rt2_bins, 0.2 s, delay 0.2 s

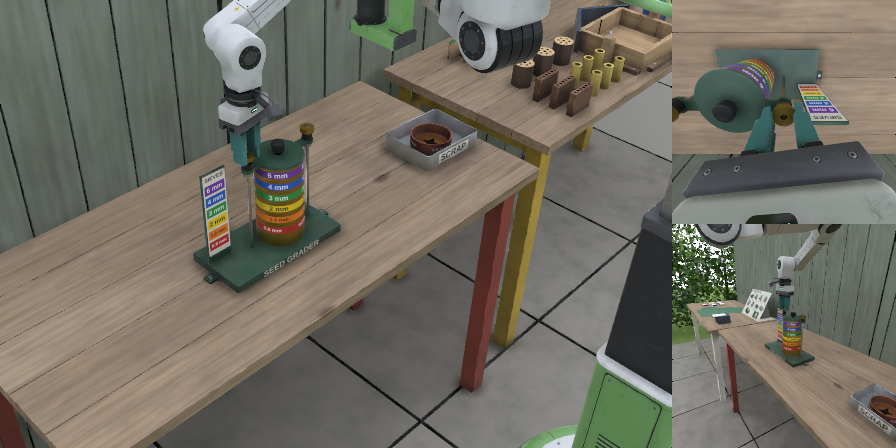R 717 239 261, 0 0 -100, -19 98 0, 29. Base. Camera -408 1129 1201, 55 -56 -62, -71 -71 1

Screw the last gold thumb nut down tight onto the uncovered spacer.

0 128 128 128 128 128 44 208 128 128 128
